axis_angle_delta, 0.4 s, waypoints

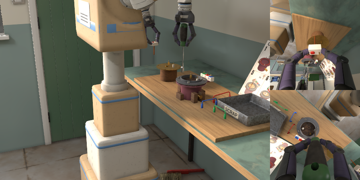R 314 -91 280, 0 1 -100, -58 82 1, 20, tips 0 -18 146, 0 19 146. L 332 270 218, 13 -46 -88, 97 26 0, 31, tips 0 24 146, 0 -23 146. Base. Camera -451 -1400 591, 35 87 -34, 93 -37 -1

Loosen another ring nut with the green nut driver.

right position: 0.1 1.0 0.0; rotation: 0.01 0.00 -1.00 33.7; gripper: 0.5; thumb: 0.0 2.6 -1.3; index: 0.0 -3.6 -2.0
left position: 0.0 0.0 0.0; rotation: 0.98 -0.19 -0.12 0.1; gripper: 1.6; thumb: 0.0 -1.2 -0.4; index: 0.0 1.6 -0.6
base: 0.0 0.0 0.0
